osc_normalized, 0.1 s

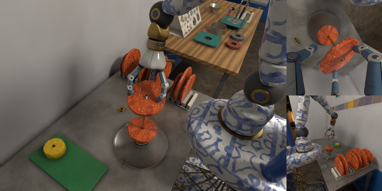R 385 129 311, -10 34 -94, -25 90 35, 102, tips 0 -58 147, 49 33 146, -50 33 146. Base. Camera 173 558 767, 33 -62 -71, -85 -53 7

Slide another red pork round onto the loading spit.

[0.000, 0.000, -0.010, 0.000, 0.000, 0.000, -0.25, 0.000, 0.000, 0.000, 0.000, 0.000, 0.000, 0.000, 0.000, 0.000, 0.000, 0.000, 0.000]
